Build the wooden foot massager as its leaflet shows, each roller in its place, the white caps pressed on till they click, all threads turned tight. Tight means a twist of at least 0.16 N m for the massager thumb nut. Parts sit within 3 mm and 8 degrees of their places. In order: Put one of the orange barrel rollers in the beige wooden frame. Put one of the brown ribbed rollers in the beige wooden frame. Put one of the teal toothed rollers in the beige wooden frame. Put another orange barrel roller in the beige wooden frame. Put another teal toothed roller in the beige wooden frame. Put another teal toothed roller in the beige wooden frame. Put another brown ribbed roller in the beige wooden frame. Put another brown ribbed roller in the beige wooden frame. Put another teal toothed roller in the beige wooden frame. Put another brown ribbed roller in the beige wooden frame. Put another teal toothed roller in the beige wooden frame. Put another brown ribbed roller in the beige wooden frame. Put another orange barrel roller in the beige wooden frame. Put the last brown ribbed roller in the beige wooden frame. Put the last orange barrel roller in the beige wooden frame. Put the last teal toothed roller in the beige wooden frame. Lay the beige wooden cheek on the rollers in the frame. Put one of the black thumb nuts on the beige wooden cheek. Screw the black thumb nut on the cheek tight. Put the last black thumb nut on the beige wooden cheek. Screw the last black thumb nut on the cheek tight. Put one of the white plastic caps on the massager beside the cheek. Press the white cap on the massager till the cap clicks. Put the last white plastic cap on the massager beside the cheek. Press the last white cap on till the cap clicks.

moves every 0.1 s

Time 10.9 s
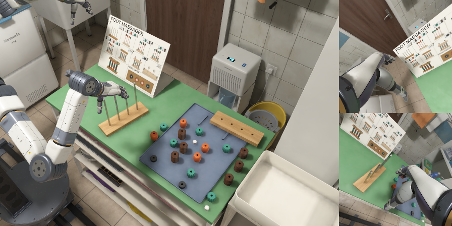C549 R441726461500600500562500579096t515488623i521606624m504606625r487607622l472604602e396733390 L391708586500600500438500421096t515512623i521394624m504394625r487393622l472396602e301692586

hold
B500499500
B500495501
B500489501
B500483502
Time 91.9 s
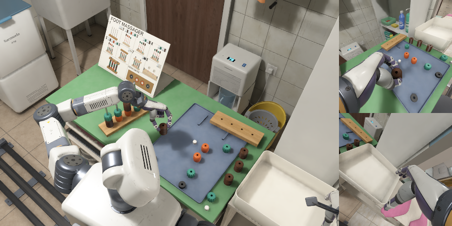C549 R623726348500600500546500589096t515488623i521606624m504606625r487607622l472604602e591733270 L493755457524586456412500452029t515476624i524433626m506431625r490459557l479459552e383730442

L473469542
L473469542500502500500
L473469542r499499499
L473470542500502500500
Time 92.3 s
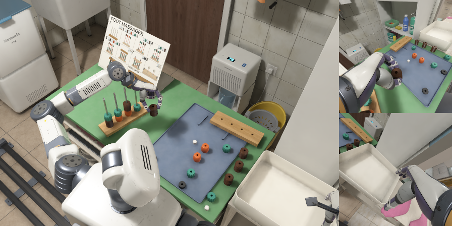C549 R623726348500600500546500589096t515488623i521606624m504606625r487607622l472604602e591733270 L482743473523586455411500454029t515476624i523433625m506431625r490458556l478459551e382726443

L473470543t501488497r499498499e509485508
L473472543t501489498
L471473545500501501500
L471477544500502501500t501488498m500507498
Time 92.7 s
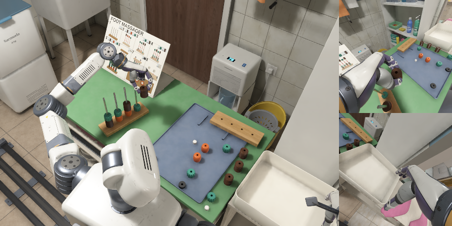C549 R623726348500600500546500589096t515488623i521606624m504606625r487607622l472604602e591733270 L471731490523587455411500455029t516476624i523433625m506431625r489457556l478458551e387721446

L472480543t501487497i499506499
L475485539500502500500t501485497i499507499m500508498
L481496529
L488506519
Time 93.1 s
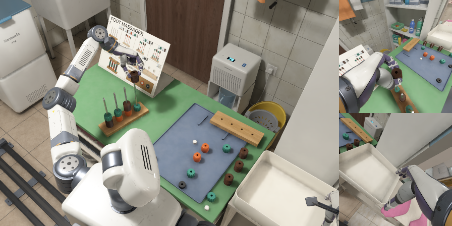C549 R623726348500600500546500589096t515488623i521606624m504606625r487607622l472604602e591733270 L461725505522586454409500458028t516475625i523433625m506431626r489457556l478458551e396715451

L495508509
Lt500490498i500505499m500506498
hold
L500500500
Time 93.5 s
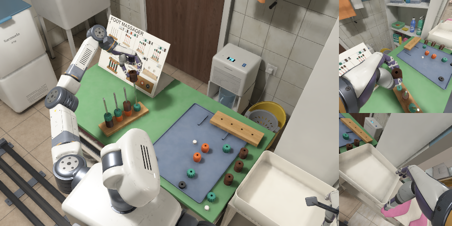C549 R623726348500600500546500589096t515488623i521606624m504606625r487607622l472604602e591733270 L459727507521586454409500458029t516476625i524433626m506431626r489457556l478458551e397715451

hold
L500502500501500501500
L501504500502500502500
L501506500503500502500
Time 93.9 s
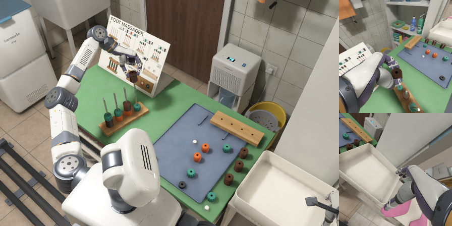C549 R623726348500600500546500589096t515488623i521606624m504606625r487607622l472604602e591733270 L459728507520588456409499458029t516476625i524433626m506431626r489457556l478458551e397716451

L501508500
L501510499
L500513500
L500522500
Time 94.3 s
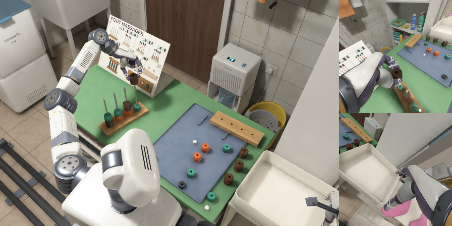C549 R623726348500600500546500589096t515488623i521606624m504606625r487607622l472604602e591733270 L460733507519588457409499458029t516476625i524433626m506431626r489457556l478458551e396718450

L500534500e493512497
L500546500
L499553500
L500557500
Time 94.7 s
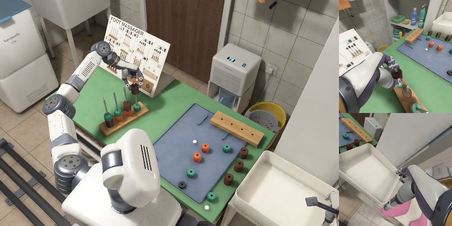C549 R623726348500600500546500589096t515488623i521606624m504606625r487607622l472604602e591733270 L460751507519588457409499458029t516476625i524433626m506431626r489457556l478458551e393724449

L500558500
L500549500
L500537500
L500523500
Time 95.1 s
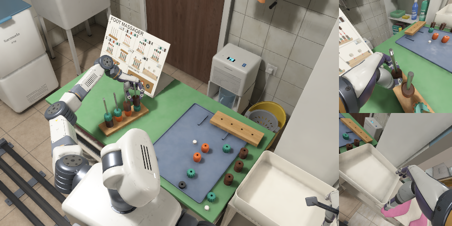C549 R623726348500600500546500589096t515488623i521606624m504606625r487607622l472604602e591733270 L460769507520588457409499458029t515476625i524433626m506431626r489457556l478458551e393732447

hold
L500502500
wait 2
Lt501495499i499502499m500503499
L500501500t500499500i500501500m500501500
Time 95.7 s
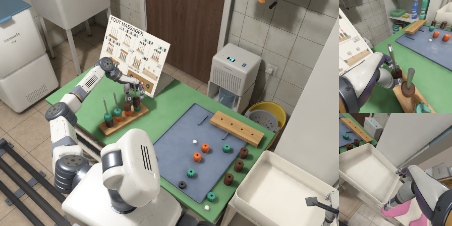C549 R623726348500600500546500589096t515488623i521606624m504606625r487607622l472604602e591733270 L460770507519588457409499458029t516476625i524433625m506431626r489457556l478458551e393733447

L500500500t500502500i500498500m500498500
L499498501t500504500i500496500m500496500
L497491506t500510500i500488500m500489500r500501502l500501501
L495483513m500491500r501504504l501502505
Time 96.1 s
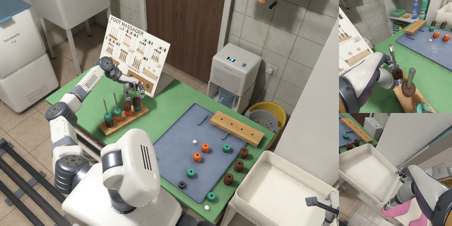C549 R623726348500600500546500589096t515488623i521606624m504606625r487607622l472604602e591733270 L459769508519588457409499458038t516480625i524428626m506426626r490457556l478459551e393733447

L496473521t500505500i500493500r500501505l500501504
L500466525m500499500r500501503l501502504
L513461524r500499505l500501504
L528461518l501501504
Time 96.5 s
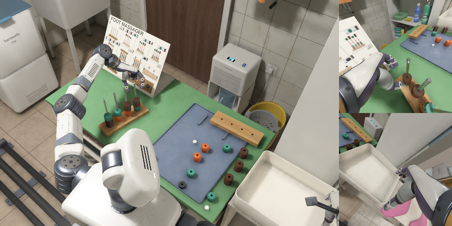C549 R623726348500600500546500589096t515488623i521606624m504606625r487607622l472604602e591733270 L459757517520588457410500457050t516486625i524421626m506421626r490459561l478461556e404725452

L541465504l500499503e531476510
L544473489r500500502l501500502
L539488472l500500501
L531502460r500501501
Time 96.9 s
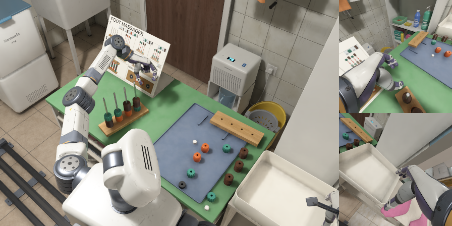C549 R623726348500600500546500589096t515488623i521606624m504606625r487607622l472604602e591733270 L475746514519588457409499458050t516486625i524421626m506421626r490459565l479461560e411720454

L526512452499499499500r500501501
L526514448
L525515448e474516489
L525515448499500499500e479510491
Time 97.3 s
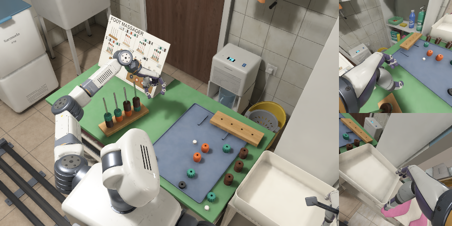C549 R623726348500600500546500589096t515488623i521606624m504606625r487607622l472604602e591733270 L486751495520588457410499457050t516486625i524421626m506421626r490460566l478461560e399728450

L525515447e484510492
L525515447e488510493
L524515449
L525515449
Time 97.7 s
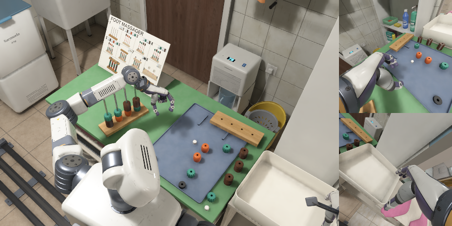C549 R623726348500600500546500589096t515488623i521606624m504606625r487607622l472604602e591733270 L496757475520588456410499457050t516486625i524421626m506421626r490460566l478461560e394732447

L525515448
L525515448499500499500
L525515448
L525515448
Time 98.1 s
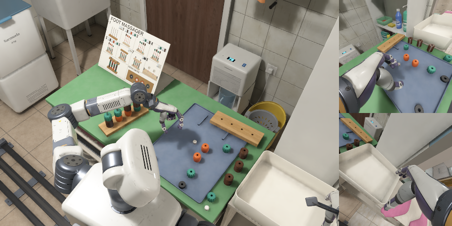C549 R623726348500600500546500589096t515488623i521606624m504606625r487607622l472604602e591733270 L506763454521587456410500457050t516486625i524421626m506421626r490460566l478461560e395736446

L525514448
L525514448e518510503
L525515449
L525515449499501499500
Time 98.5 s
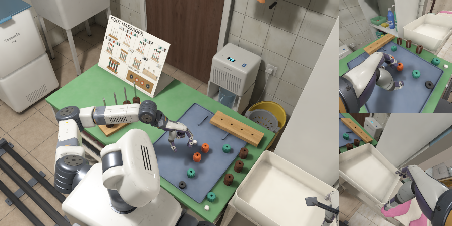C549 R623726348500600500546500589096t515488623i521606624m504606625r487607622l472604602e591733270 L516768434521587456410500457050t516486625i524421626m506421626r490460566l478461560e402740447

L523518452
L520521459
L513524474
L506524488
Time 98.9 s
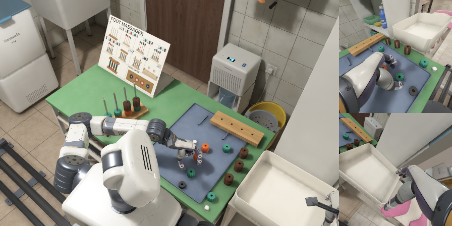C549 R623726348500600500546500589096t515488623i521606624m504606625r487607622l472604602e592733270 L524776418521587455409500458050t516486625i524421626m506421626r490460566l478461560e411748446

L501517497
hold
L500501500
hold
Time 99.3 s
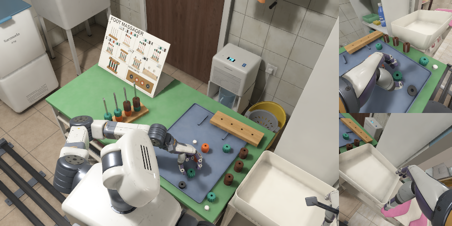C549 R623726348500600500546500589096t515488623i521606624m504606625r487607622l472604602e591733270 L524780417521587455409500458050t516486625i524421626m506421626r490460566l478461560e411751445

hold
L500508500t499495500i500505500m500506500
L500515500
L499517499t500494500i500506500m500506500
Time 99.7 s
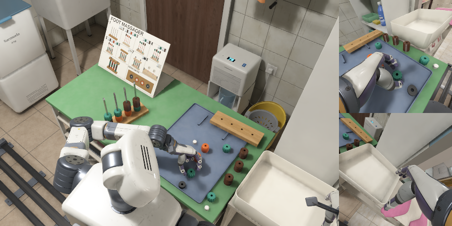C549 R623726348500600500546500589096t515488623i521606624m504606625r487607622l472604602e591733270 L524783417521587455409500458043t515482625i524424626m506425626r490460566l478461560e411752444

L500512500t500495500i500506500m500506500
L500507500t500495500i500506500m500506500
Lt500495500i500506500m500506500
Lt500494499i500506499m500507499
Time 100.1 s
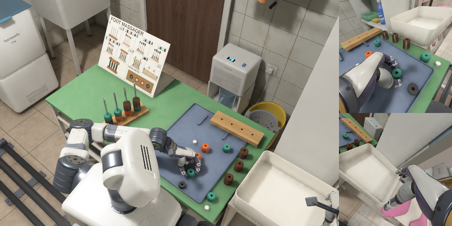C549 R623726348500600500546500589096t515488623i521606624m504606625r487607622l472604602e591733270 L524787417521587455409500458031t515477625i524431626m506431626r490460566l478461560e410753443

Lt500499499i500506500m500501499
Lt500495499i500502500m500503499
Lt501489498i499503499m500505498r500500498l501500499
Lt501483496i499504498m499507497r500500497l501500497
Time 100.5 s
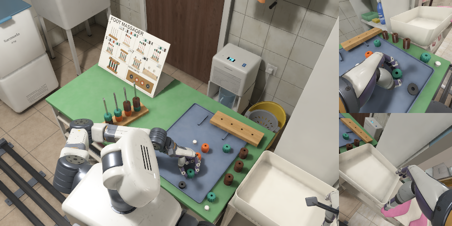C549 R623726348500600500546500589096t515488623i521606624m504606625r487607622l472604602e591733270 L524787417521587455409500458030t515477625i524434626m507432626r490460566l479461560e410753443

L500498500t501487498m499506498
L500489500r500500497l501500497
L499478501500499500500m500507498r500500497l501500497
L492467506t501488497e494481508
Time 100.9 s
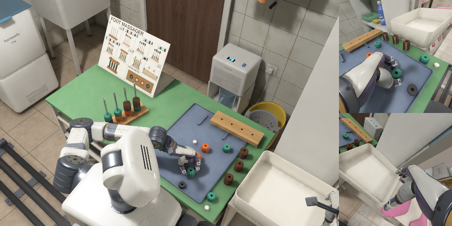C549 R623726348500600500546500589096t515488623i521606624m504606625r487607622l472604602e591733270 L524783417521587455410500457029t515476625i524433625m506432626r490460562l479461556e410752444

L482463512500498500500r500500497l500500498e482474509
L469465521500497500500l500500498e468474504
L460470526500496500500e457476498
L455473530500496500500i499505499r500499498l500499498e451473493
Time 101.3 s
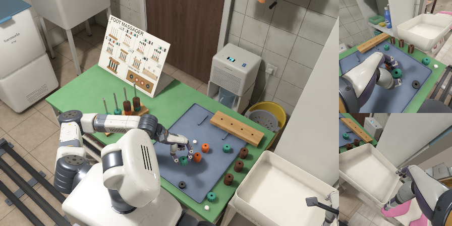C549 R623726348500600500546500589096t515488623i521606624m504606625r487607622l472604602e591733270 L514769424523587456411500454028t515476624i524433625m506432626r490460559l479461553e399742446

L455475530500495500500t500486497i499506499m500508498
L455475530500495500500t500485496m500508497
L455475530500495501500t501484496i499507498m500509497r499499499l500499499
L454475531499496501500
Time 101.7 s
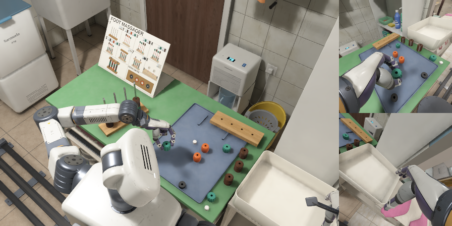C549 R623726348500600500546500589096t515488623i521606624m504606625r487607622l472604602e591733270 L496759436526587458415500448028t515476624i524433625m506432626r490459557l479460552e380732440

L454475531499496500500r499499499l500499499
L455475531500496500500r500499499l500499499
L456475530500495500500
L455475530500495500500
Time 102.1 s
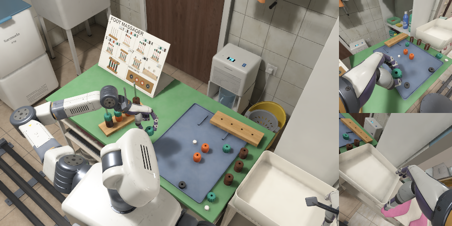C549 R623726348500600500546500589096t515488623i521606624m504606625r487607622l472604602e591733270 L478750448529587459418500443028t515476624i524433625m507432626r490458556l478459551e366722431

L454475530500495500500
L454475531500496501500
L454476531500496501500
L454477531499495500500
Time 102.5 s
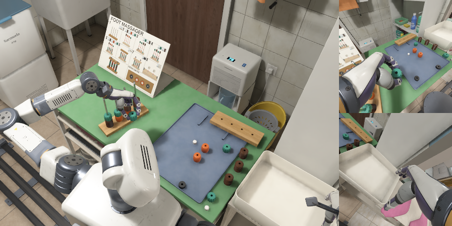C549 R623726348500600500546500589096t515488623i521606624m504606625r487607622l472604602e591733270 L460740459531587461422500438028t515476624i524433625m507432626r490458556l478458551e357714421

L453479532499495500500
L452482532500495500500
L452484532500495500500
L454486531500495500500
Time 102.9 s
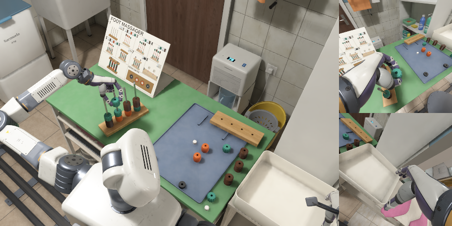C549 R623726348500600500546500589096t515488623i521606624m504606625r487607622l472604602e591733270 L442732472534586463427500432028t515476624i524433625m507432626r490458556l478458551e353710415

L459489528500496501500
L470498521
L481507513500498501500
L491509506500499500500
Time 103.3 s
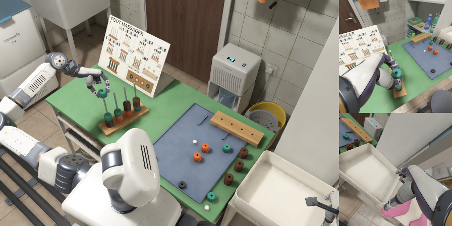C549 R623726348500600500546500589096t515488623i521606624m504606625r487607622l472604602e591733270 L429731480535587464429500429028t515476624i524433625m507432626r490458556l478458551e352709414

hold
hold
hold
L502502500501500501500
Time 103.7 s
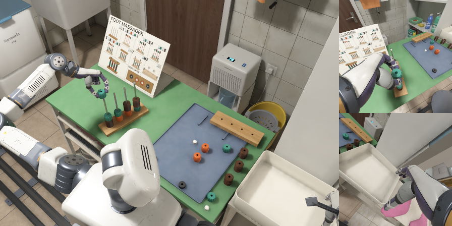C549 R623726348500600500546500589096t515488623i521606624m504606625r487607622l472604602e591733270 L428732481536587465430500429028t515476624i524433625m507432626r490458556l478458551e352709413

L503504500503500502500
L504505500503500502500
L503505500503500502500
L502507500
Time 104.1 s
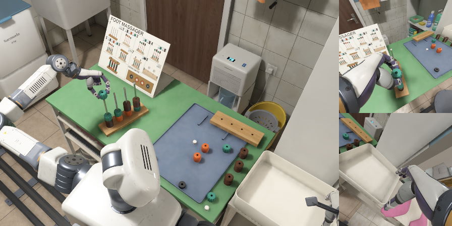C549 R623726348500600500546500589096t515488623i521606624m504606625r487607622l472604602e591733270 L429734481533589468430501429028t515476624i524433625m507432626r490458556l478458551e352709413

L501509500
L500513500
L500519500
L500529500
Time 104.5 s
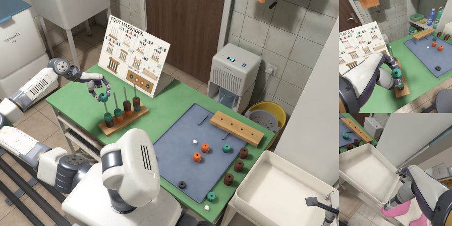C549 R623726348500600500546500589096t515488623i521606624m504606625r487607622l472604602e591733270 L429739481533589468430501429028t515476624i524433625m507432626r490458556l478458551e351708412

L500538500
L500545500
L500547500
L500539500t499489498i500504499m500506498r500499499
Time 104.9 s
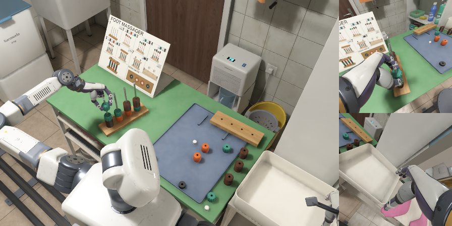C549 R623726348500600500546500589096t515488623i521606624m504606625r487607622l472604602e591733270 L429755481533589468429501429028t515476624i524434625m507432626r490458556l478458551e351708412

L500527500
L500514500
Lt501488497
hold
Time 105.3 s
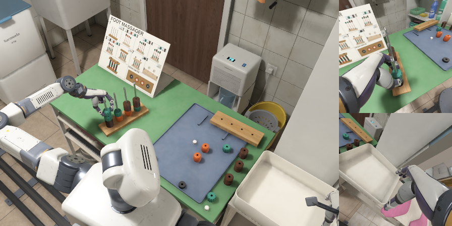C549 R623726348500600500546500589096t515488623i521606624m504606625r487607622l472604602e591733270 L429762481533589468430501429029t514476625i524434625m507432626r490457556l478458550e351709412

hold
L500500500t500494499i499502500m500503499
L500501500t499500500i500501500m500501500
L501500500t500502500i500498500m500498500
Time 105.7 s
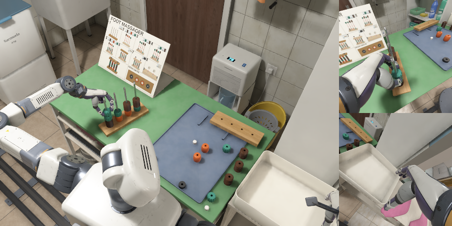C549 R623726348500600500546500589096t515488623i521606624m504606625r487607622l472604602e591733270 L429762481533589469430501429030t514477624i524433625m507431626r490457556l478458550e351709412

L500497501t500504500i500496500m500496500
L495490505t500510500i500488500m500489500r500501502l500501501
L489482510t501509500i500490500r500502506l500501503
L485471515t501505500m500494499r500501504l501502506
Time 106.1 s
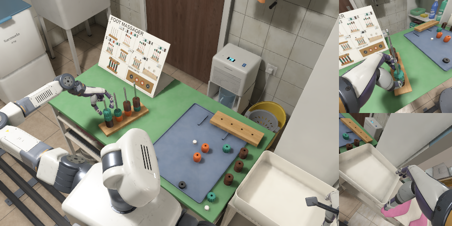C549 R623726348500600500546500589096t515488623i521606624m504606625r487607622l472604602e591733270 L427759483533589469430501429047t514485625i524424625m507422626r490458558l478459552e351709412

L485462516r500503504
L492451510t500499500r500501505l500500502
L503446501499501500500t500499500l500500502
L520450489
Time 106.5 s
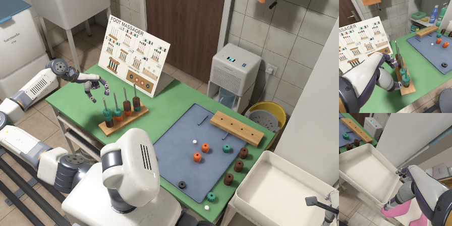C549 R623726348500600500546500589096t515488623i521606624m504606625r487607622l472604602e591733270 L424741487533589468430501429050t515486624i524422625m507421625r490460564l478460556e352710414

L535462481499501500500r500500502
L547479474m499500500l500500502
L551492471499501499500r500500501
L554502469
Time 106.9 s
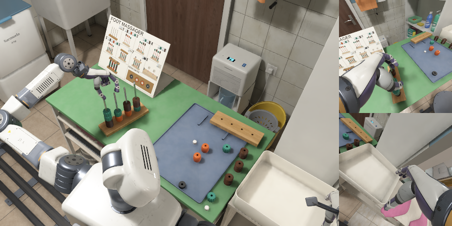C549 R623726348500600500546500589096t515488623i521606624m504606625r487607622l472604602e591733270 L440731478533589467429500430049t515486624i524422625m506421625r490460566l478461559e355712418

L554506470500501499500l501500501e510506515
L554510470500501499500e512507517
L552513471e516509519
L552516470499501500500e519514522
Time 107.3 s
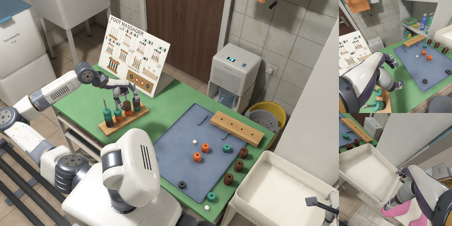C549 R623726348500600500546500589096t515488623i521606624m504606625r487607622l472604602e591733270 L461735466533588467428501431049t515486624i524422625m506421625r490460566l479461559e359715425

L552517471499501500500e524514525
L552518471
L551518471500501499500
L552518470
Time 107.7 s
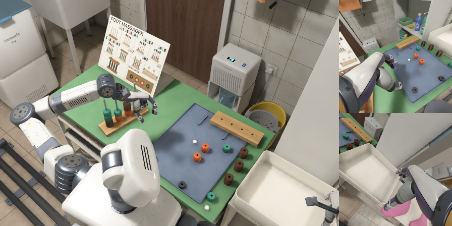C549 R623726348500600500546500589096t515488623i521606624m504606625r487607622l472604602e592733270 L482741455532588465427500432049t515486624i524422625m506421625r490460566l479461559e370721435

L551518471500501499500
L551518471
L551518471499501500500
L552518471
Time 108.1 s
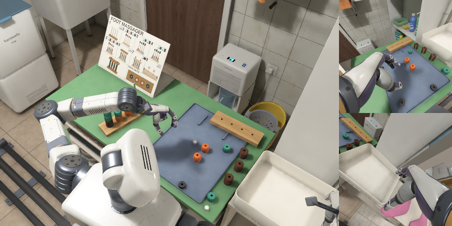C549 R623726348500600500546500589096t515488623i521606624m504606625r487607622l472604602e592733270 L502748444533588465426500433049t515486624i524422625m506421625r490460566l479461559e387729445

L551518471e554517517
L551518471500501499500e554515513
L551517471
L551518471
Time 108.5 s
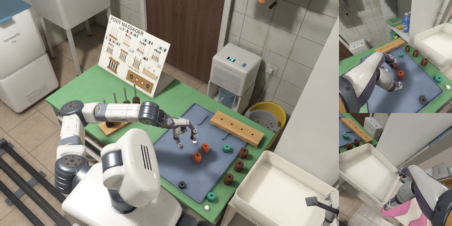C549 R623726348500600500546500589096t515488623i521606624m504606625r487607622l472604602e591733270 L522755433532587464425500434049t515485624i524422625m506421625r490460566l479461559e409735451

L551518471
L551518471500500500500
L551517471500501500500
L551518471e555512489
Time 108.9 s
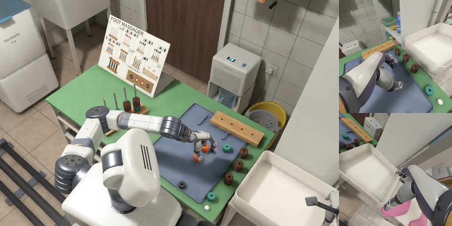C549 R623726348500600500546500589096t515488623i521606624m504606625r487607622l472604602e591733270 L542762421532587463425500434049t515486624i524422625m506421625r490460566l479461559e432742450

L550518472499501499500e552511486
L546521474e545512484
L539524478e537513483
L525526486
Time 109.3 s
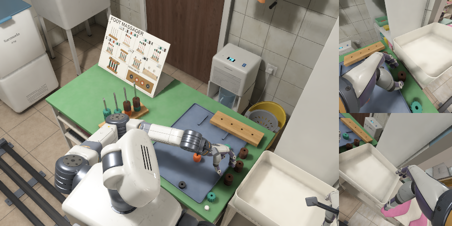C549 R623726348500600500546500589096t515488623i521606624m504606625r487607622l472604602e591733270 L561770411532587462424499435049t515485624i524422625m506421625r490460566l479461559e450747444

L512525493
L502517499
L500507500
hold
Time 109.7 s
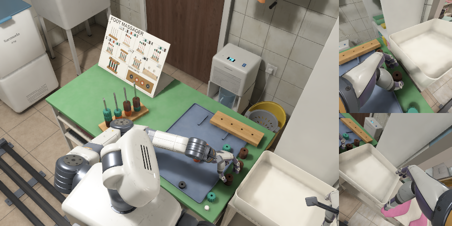C549 R623726348500600500546500589096t515488623i521606624m504606625r487607622l472604602e591733270 L564777410532587462424500435049t515485624i524422625m506421625r490460566l479461559e452750442

hold
L499507500t500495500i499505500m500504500
L499514500
L498516500t500495500i500505500m500504500
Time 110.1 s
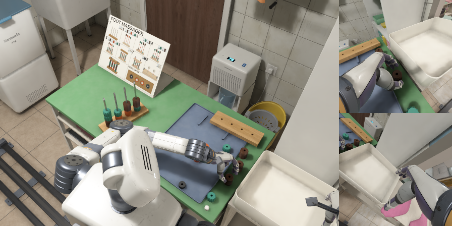C549 R623726348500600500546500589096t515488623i521606624m504606625r487607622l472604602e591733270 L564780410532587462424500435043t515482625i523425625m506424625r490460566l479461559e452752441

L499511500t500496500i500505500m500504500
L500507500t500496500i500504500m500504500
Lt500496500i500505500m500504500
Lt500496500i500505500m500504500
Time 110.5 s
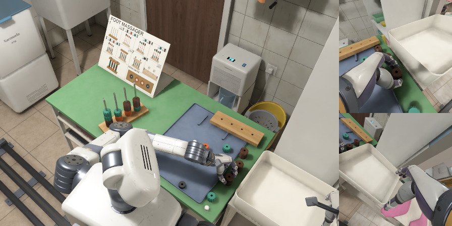C549 R623726348500600500546500589096t515488623i521606624m504606625r487607622l472604602e591733270 L564783410532587462424500435034t515478625i524430625m506428625r490460566l479461559e451754440

Lt500495500i500505500m500504500
Lt499500500i500499500m500504500
Lt500497499i500501500m501500500
Lt500491498i499504499m500502499r500500499l500500499
